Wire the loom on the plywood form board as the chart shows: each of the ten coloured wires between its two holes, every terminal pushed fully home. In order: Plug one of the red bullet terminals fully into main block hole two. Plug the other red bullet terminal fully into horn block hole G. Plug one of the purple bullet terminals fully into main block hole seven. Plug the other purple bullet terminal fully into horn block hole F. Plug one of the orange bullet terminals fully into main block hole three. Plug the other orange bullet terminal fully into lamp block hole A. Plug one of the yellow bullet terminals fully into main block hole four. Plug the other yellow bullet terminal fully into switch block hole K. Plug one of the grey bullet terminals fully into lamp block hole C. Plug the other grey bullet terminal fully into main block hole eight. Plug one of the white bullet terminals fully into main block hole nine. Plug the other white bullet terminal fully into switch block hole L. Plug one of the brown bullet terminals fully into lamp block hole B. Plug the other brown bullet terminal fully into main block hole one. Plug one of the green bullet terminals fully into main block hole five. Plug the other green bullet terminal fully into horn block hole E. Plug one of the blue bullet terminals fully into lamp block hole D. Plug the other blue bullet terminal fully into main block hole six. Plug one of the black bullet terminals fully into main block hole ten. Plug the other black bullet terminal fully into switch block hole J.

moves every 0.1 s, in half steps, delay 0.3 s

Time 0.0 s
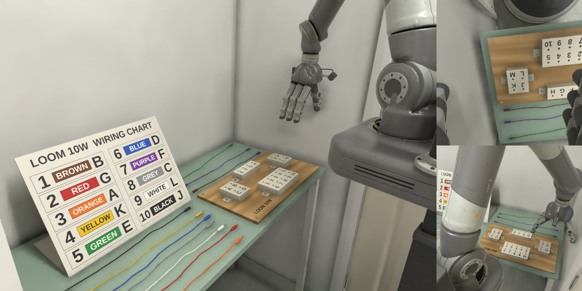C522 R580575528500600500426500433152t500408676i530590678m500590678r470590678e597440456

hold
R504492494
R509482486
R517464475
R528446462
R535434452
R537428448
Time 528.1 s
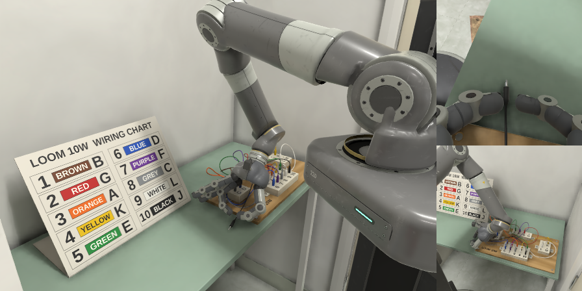C522 R511631439460573445413488547013t500481658i530625657m500517660r470625657e502499437

R500504500
hold
hold
Rt500504501m500496500
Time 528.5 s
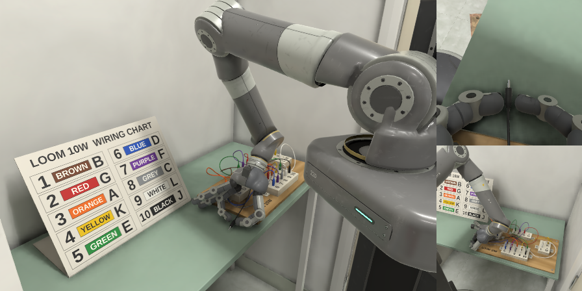C522 R511634438460573445413488547013t500481658i530625657m500517660r470625657e502501437

Rm500495500
Rt500504501m500495500
Rt500504500m500495500
R498502502m500495500
Rt500500499i500499501m500496498r500499501
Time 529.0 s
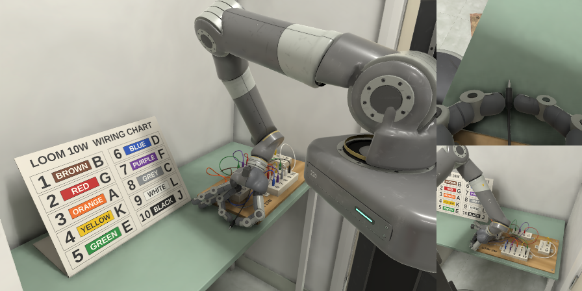C522 R511634438460573445413488547006t500484658i530625657m500514660r470625657e502501437

Rt500504498i500494505m500491495r500495504
Ri500493506r500493506
Rt500505498i500493506m500492495r500493506
R500500500t500506497i500492506m500491495r500492506
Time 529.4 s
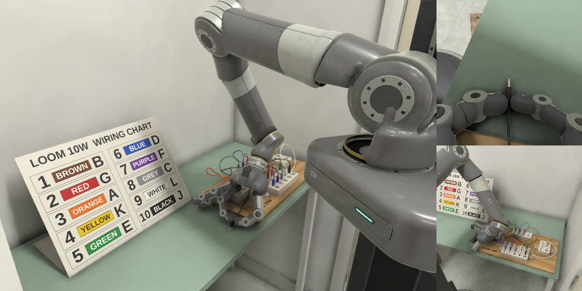C522 R511634438460573445413488547002t500486657i530624657m500511660r470625657e502501437

R500496500i500492506m500490494r500492506
R500486500t500507497i500492506m500489494r500492506
R500478498t500507496i500492505m500488493r500492506
R500470500i500493504r500492505
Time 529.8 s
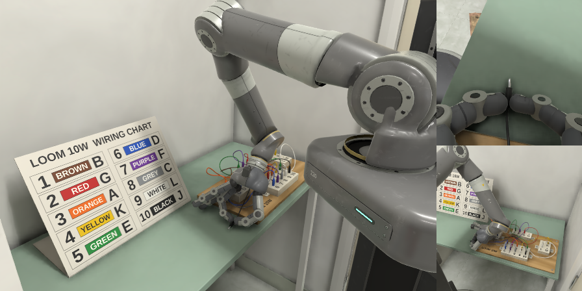C522 R511634438460573445413487547002t500486658i530615665m500511660r470620661e502501437

R502468500498500500500t500505497i500494504m500491495r500492505e499478490
R502472500t500504498i500493504m500493496r500492505
R502482498i500493504r500492505
R500490500i500496502r500492505
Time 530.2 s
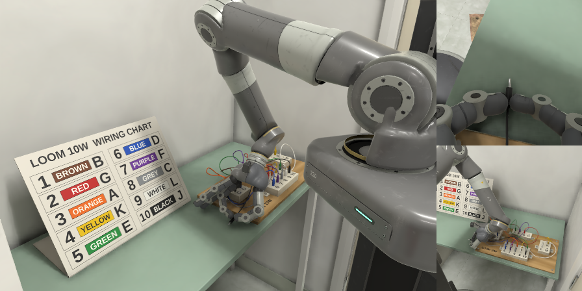C522 R511629439460573445413488548001t500486658i530606671m500511660r470610668e502496435

R500496500i500497501r500492504
hold
Ri500497501r500496502
R500496500502500498500i500496501m500492496r500497501
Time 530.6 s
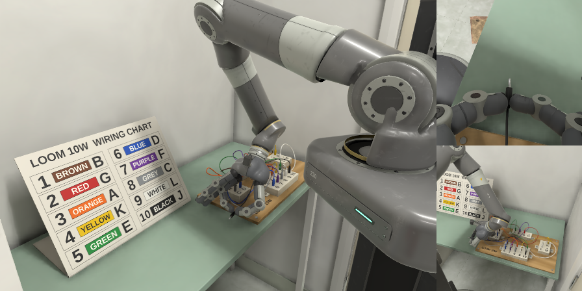C522 R511625438460573445413488548001t500486658i530600674m500511660r470601674e502494434

R500470502512504493500t500505497m500491495
R502440506523508485500i500498501
R507416514527508480500
R513406525525508479500t500507496m500489493e482406397
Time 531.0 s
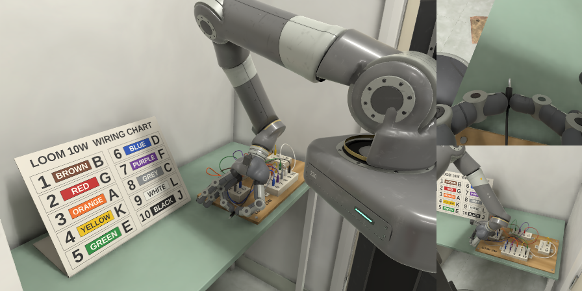C522 R511624439460574446413488548001t500486658i530595676m500511661r470595676e501490431

R516406539525508479500t500508496m500487493e494418401
R521410549525508479500t500509495m500486491e499430410
R527418558525506477500t500510494m500484490
R530426568525506477500m500482489
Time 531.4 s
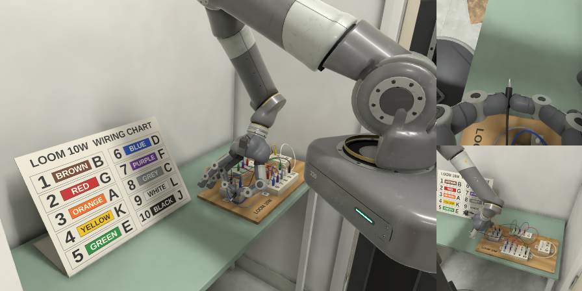C522 R513606443468588465415490552001t500486658i530595676m500511661r470595676e498470410

R532434578527508478500
R535442582527508478500
R537450586525506475500
R539460590525506475500
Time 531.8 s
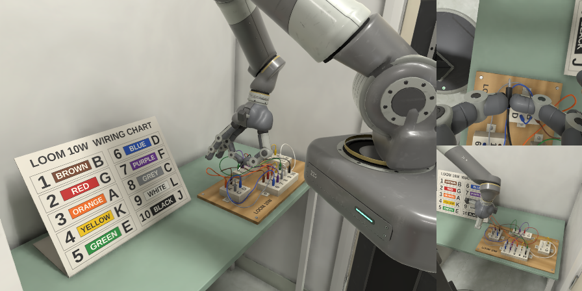C522 R519589457481597485417493555001t500486658i530594676m500511661r470595676e498462396

R539468594525506475500
R541476596525506475500
R542484599525506475500
R542492599527506476500
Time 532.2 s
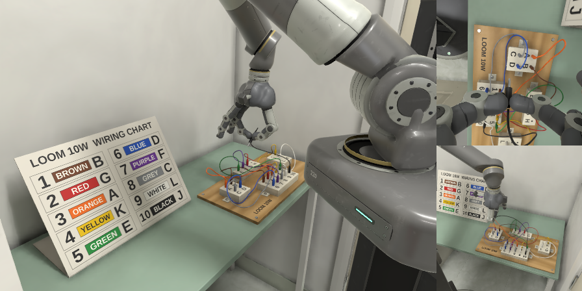C522 R528579476497600504419495558001t500486658i530594676m500511661r470595676e494466393

R542502599527506476500e464576526
R543510597526506473500
R543522595526504473500
R543534593525504475500
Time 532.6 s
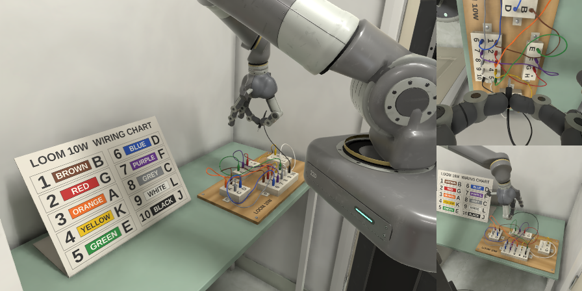C522 R537576498515596522421498562001t500486658i530594676m500511661r470595676e487478398

R541548588525504475500
R537560582526504473500
R530574570526504473500
R525586558523502475500
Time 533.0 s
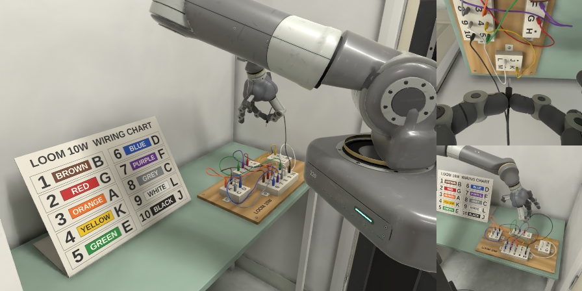C522 R546580519533586538424501565001t500486658i530594676m500511661r470595676e482498407

R520592543515500483500
R514592529509500490500
R511582517
R506566506
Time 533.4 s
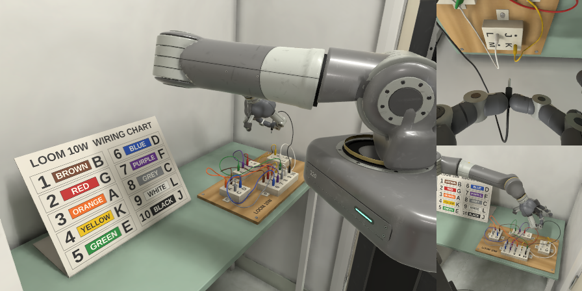C522 R552596533549572550426503567001t500486658i530594676m500511661r470595676e481525412

R502538500
Rt500509495m500484490
Rt500506496i500499500m500489493r500499501
Rt500505497m500491494
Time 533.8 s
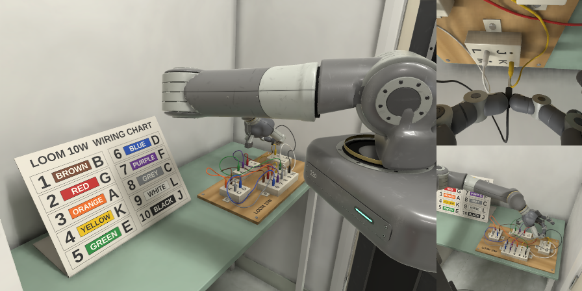C522 R554611537551569551426504568001t500486658i530594676m500511661r470595676e483535414

hold
Ri500501500
R500502500
R500512500
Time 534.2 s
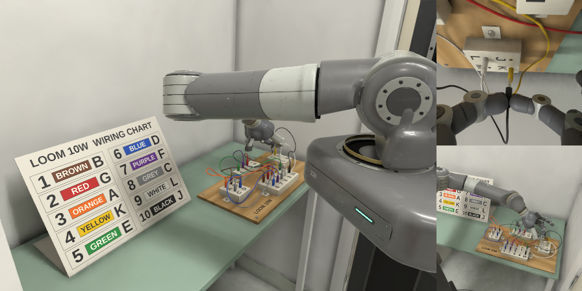C522 R554612537550569552426504567001t500486658i530593677m500511661r470594677e483535414

R500522500
R500526498
R500526498
R500520500
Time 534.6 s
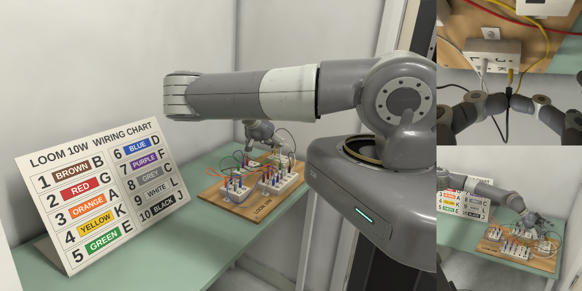C522 R554614537550569551426503568001t500486658i530595676m500511661r470594677e483537414

R500512500500502500500
R500508500
R500506500
R500504500
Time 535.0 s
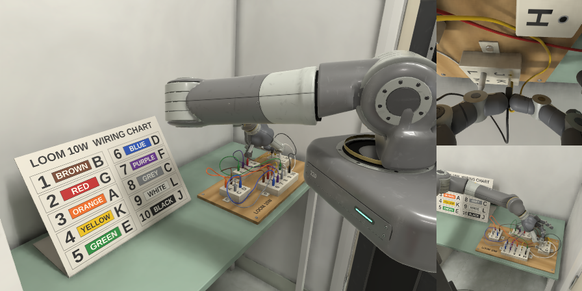C522 R554619537551569551426504568001t500486658i530595676m500511661r470594677e484540414

R500504500
hold
hold
hold
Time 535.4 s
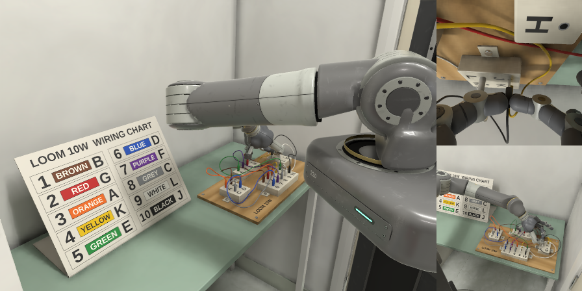C522 R554620537551569551427504568001t500486658i530595676m500511661r470594677e484541414

hold
R500504500t500508496i500503499m500487492r500504498
Rt500511493m500482488r500503498
R500506500t500514492i500501499m500478485r500502499
R500508500t500516489i500499500m500474481
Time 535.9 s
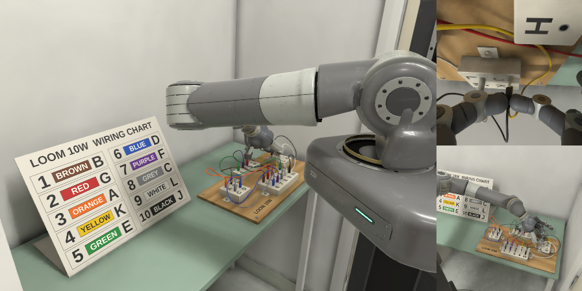C522 R554620537551569551427504568001t500486658i530595676m500511661r470594677e484541414

R500508500t500518488i500498500m500471478r500499500
R500508500t500520486m500468475
R500510500t500522484m500465471
R502508500t500523483m500464469
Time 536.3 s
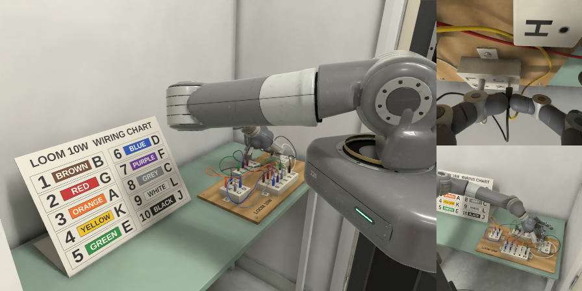C522 R554621537551569551427504568001t500486658i530596676m500511661r470596676e484541414

R500508500i500500501r500500501
R502510500
R502512500
R500514500
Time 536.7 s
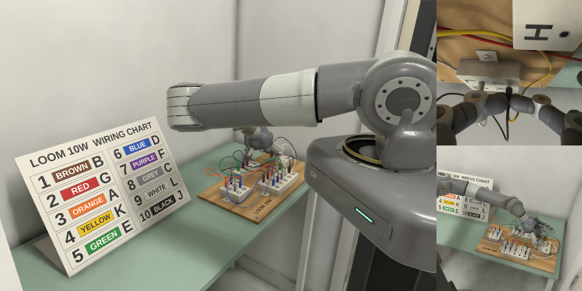C522 R554621537551569551427504568001t500486658i530595676m500511661r470595676e485542414

R500514500
R502516500
hold
R500518500
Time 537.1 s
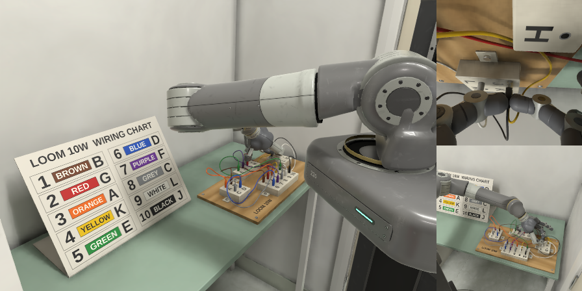C522 R554622537551569551427503568001t500486658i530595677m500510661r470595677e485542414

hold
hold
R502510500
hold
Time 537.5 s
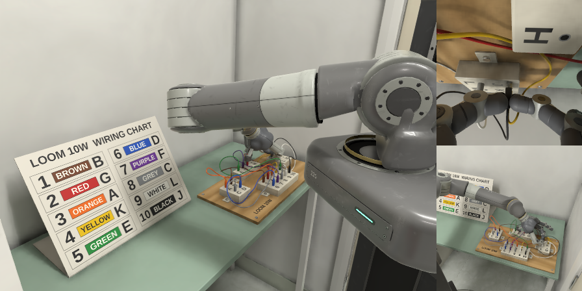C522 R554623537551569551427503568001t500486658i530595677m500510661r470595677e485543414

Rt500518487m500471479
R502506500t500507496m500489494
R500500500t500499500m500501500
Rt500498500m500502500
R502496500500498500500t500496500m500504500
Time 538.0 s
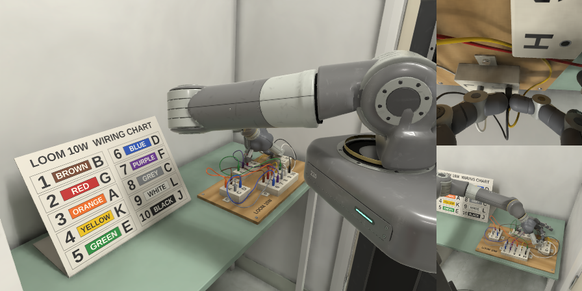C522 R554623537551569551427503568001t500486659i530595677m500510661r470595677e485543414

R502472498500496500500t500495500m500505500
R500446498500492500500t500488500i500514492m500512500r500514492
R498440498500484502500t500482500i500517491m500519500r500521488e488434497
R500448496500478502500t500479505i500517490m500524508r500522486e490438495
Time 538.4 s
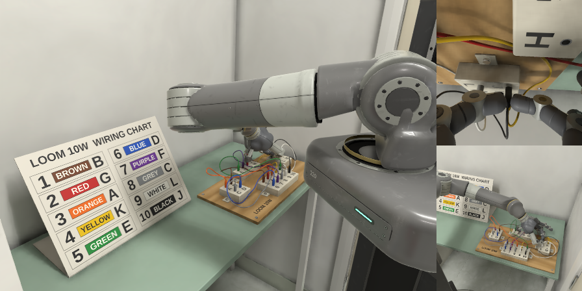C522 R554621537550569552426504567007t500483659i530595677m500513661r470595677e484540414

R502450494500474502500t500482508i500515489m500519508r500514490e492440494
R504452492498474500500i500508494m500511507r500506495e494442496
R505452490498474500500i500508494r500509492e496456494
R505450488498472500500e496476492
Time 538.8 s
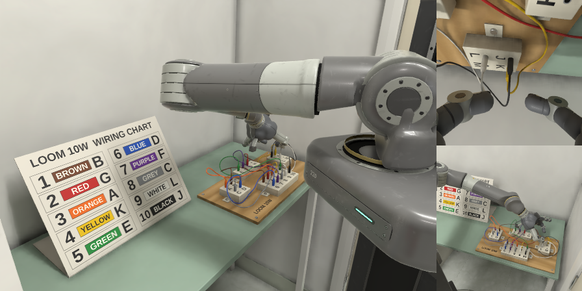C522 R554608536540570559416503555050t500463662i530612667m500536667r470616664e482526413

R505442486500468500500i500505496r500508493e495486488
R505436482500464502500i500505495r500505496e496482492
R507436474498462502500i500505495r500504496e500476498
R510434471500460502500i500504496r500501499e506464506
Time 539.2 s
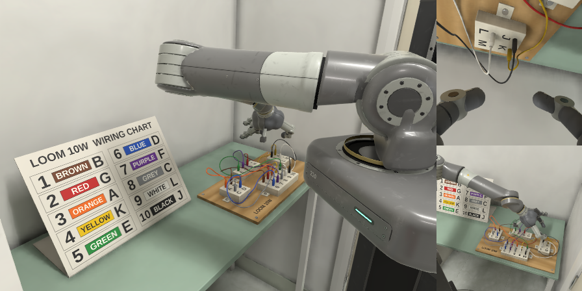C522 R554597533527571565407503535060t500457668i530620661m500540669r470621660e481519411

R512442463500460502500e511460515
R512446459498462502500e515450519
R515452453498462500500e523444525
R515462445496462500500e528444530
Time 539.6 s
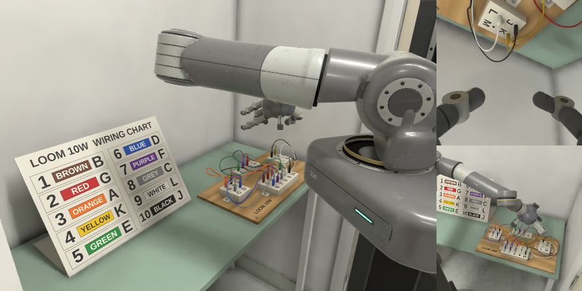C522 R556583527506571570400502506060t500457667i530620661m500540669r470625657e482513412

R518470439496462502500i500505496e534444536
R518482435496462502500e540446540
R520492433498460502500e545450547
R520500431496460502500i500501499e553456553
